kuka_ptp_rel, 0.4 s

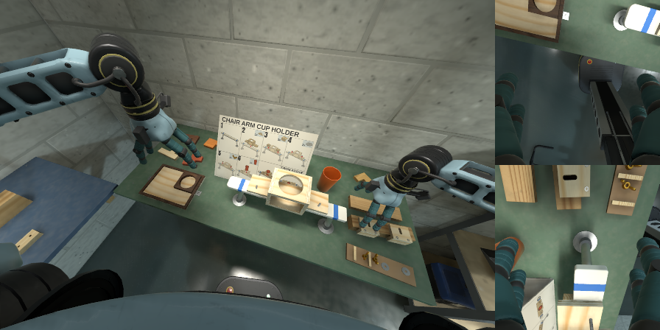R joints 108 80 -124 116 -94 74 44, 397 -354 191, 0 1 -100, -99 16 0, 112, tips 19 -66 131, 19 66 131, -19 66 131, -19 -66 131. L joints 122 65 -105 122 -72 95 -34, 388 238 372, 0 0 -100, 0 -100 0, 112, tips 19 66 131, 19 -66 131, -19 -66 131, -19 66 131. Torso joints 863. Base. Camera 128 7 696, 62 7 -78, 11 -99 0

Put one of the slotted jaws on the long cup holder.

R: PTP_REL {A1 -7.86, A2 1.00, A3 -2.78, A4 -10.76, A5 -1.01, A6 -10.33, A7 -11.43}
L: PTP_REL {A1 -0.04, A2 0.01, A3 -0.03, A4 -0.02, A5 -0.05, A6 -0.03, A7 -0.04}
